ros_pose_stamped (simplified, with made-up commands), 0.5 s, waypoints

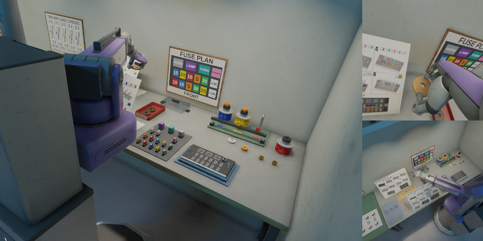R 655 327 216, 14 31 -94, 91 -41 0, 18, tips 17 20 106, 17 75 105, 7 33 70, -8 29 64, -17 31 56. Base. Camera -396 -541 656, 77 40 -49, 50 -86 10
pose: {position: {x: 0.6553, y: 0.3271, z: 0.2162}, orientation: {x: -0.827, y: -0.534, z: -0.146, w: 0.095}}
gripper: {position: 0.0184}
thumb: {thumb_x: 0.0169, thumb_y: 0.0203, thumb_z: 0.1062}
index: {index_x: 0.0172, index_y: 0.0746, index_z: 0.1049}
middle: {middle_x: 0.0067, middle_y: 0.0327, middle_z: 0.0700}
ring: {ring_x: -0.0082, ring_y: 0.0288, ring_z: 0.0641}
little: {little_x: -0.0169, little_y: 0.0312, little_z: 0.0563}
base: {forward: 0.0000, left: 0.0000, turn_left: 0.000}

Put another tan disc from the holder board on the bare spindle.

pose: {position: {x: 0.7038, y: 0.1862, z: 0.2025}, orientation: {x: -0.832, y: -0.527, z: -0.149, w: 0.092}}
gripper: {position: 0.0034}
thumb: {thumb_x: 0.0180, thumb_y: 0.0363, thumb_z: 0.1011}
index: {index_x: 0.0194, index_y: 0.0586, index_z: 0.0980}
middle: {middle_x: 0.0066, middle_y: 0.0328, middle_z: 0.0699}
ring: {ring_x: -0.0079, ring_y: 0.0293, ring_z: 0.0631}
little: {little_x: -0.0167, little_y: 0.0313, little_z: 0.0565}
base: {forward: -0.0001, left: 0.0002, turn_left: 0.000}
